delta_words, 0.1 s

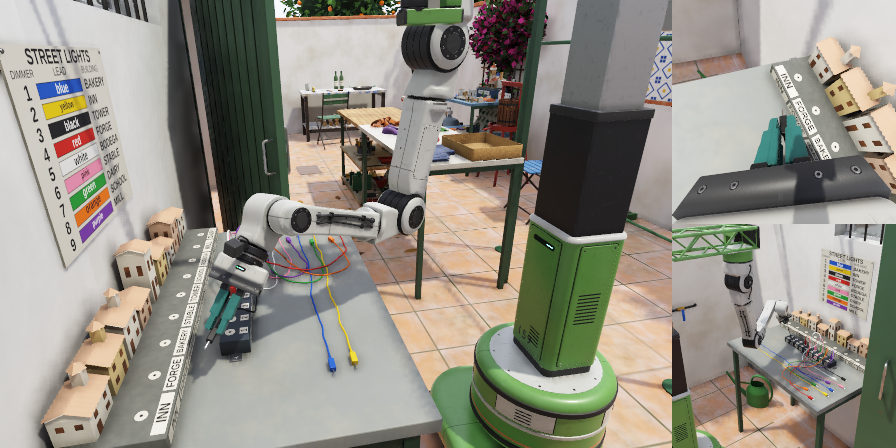R -229 446 623, -40 73 -55, -91 -39 14, 11. Base. Camera 562, -1 38 92, 100 3 0

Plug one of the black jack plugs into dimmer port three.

R left 13 up 30 away 21 tipaway 13 ccw 1 tipleft 5 close 11 B500500500
